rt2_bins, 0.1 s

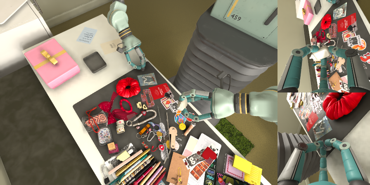R 348 -298 25, 15 77 -62, -12 -60 -79, 7, tips 0 -9 143, 12 5 145, -12 5 145. L 444 -23 160, 34 -75 -57, -86 0 -51, 31, tips 0 22 145, 21 -12 145, -21 -12 145. Camera 722 -20 664, -36 -27 -90, -66 75 4

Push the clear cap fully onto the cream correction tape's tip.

0 131 128 137 128 128 128 209 128 128 128 128 128 128 128 128 128 128 128 128 128 128 128 226 128 128 128 128 128 128 128 128 128
